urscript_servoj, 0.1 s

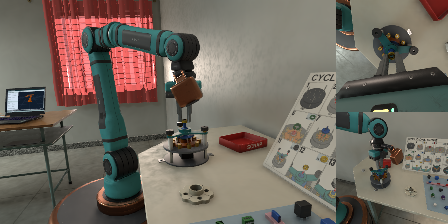R joints 35 -15 120 3 78 55, 410 -234 139, -2 7 -100, 100 -2 -2, 18. Camera 491 -923 282, -19 97 -17, 98 18 -6
servoj([0.6127, -0.2609, 2.1019, 0.0441, 1.3538, 0.9649])
rq_move(212)

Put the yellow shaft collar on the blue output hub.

servoj([0.6167, -0.2542, 2.1044, 0.0493, 1.3570, 0.9602])
rq_move(255)
